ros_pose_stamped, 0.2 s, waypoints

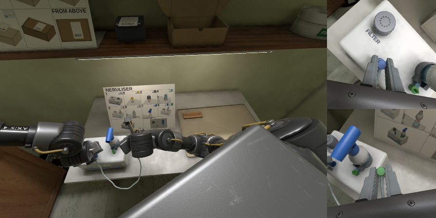R 446 -40 198, 65 15 -74, 22 -98 0, 15. L 491 138 139, 43 5 -90, 13 -99 0, 15. Base. Head -31 50. Camera 116 -39 751, 55 -33 -77, -51 -86 0
right_pose: {position: {x: 0.4458, y: -0.0402, z: 0.1979}, orientation: {x: -0.928, y: -0.102, z: -0.356, w: 0.041}}
right_gripper: {position: 0.0146}
left_pose: {position: {x: 0.4906, y: 0.1376, z: 0.1389}, orientation: {x: -0.973, y: -0.064, z: -0.219, w: 0.013}}
left_gripper: {position: 0.0146}
base: {forward: 0.0000, left: 0.0000, turn_left: 0.000}
head: {pan: -0.540, tilt: 0.874}

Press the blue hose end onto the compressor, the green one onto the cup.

right_pose: {position: {x: 0.4457, y: -0.0403, z: 0.1979}, orientation: {x: -0.928, y: -0.102, z: -0.356, w: 0.041}}
right_gripper: {position: 0.0084}
left_pose: {position: {x: 0.4906, y: 0.1376, z: 0.1337}, orientation: {x: -0.973, y: -0.064, z: -0.220, w: 0.013}}
left_gripper: {position: 0.0085}
